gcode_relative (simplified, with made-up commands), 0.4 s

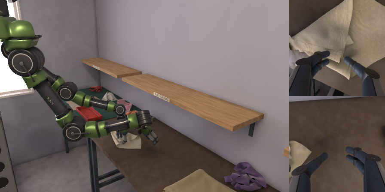R 649 -365 928, 50 4 -87, 7 -100 0, 44, tips 0 -31 145, 12 30 147, -12 30 147. L 597 -82 812, 7 37 -92, -5 -92 -38, 35, tips 0 27 146, 12 -26 147, -12 -26 147. Base. Camera -34 -1310 1607, 52 78 -33, 83 -56 0

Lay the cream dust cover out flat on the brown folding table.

T1 G91 G1 X-0.2 Y0.3 Z0.3 A0.0 B0.0 C0.0 S44.3
T2 G91 G1 X0.3 Y12.3 Z0.2
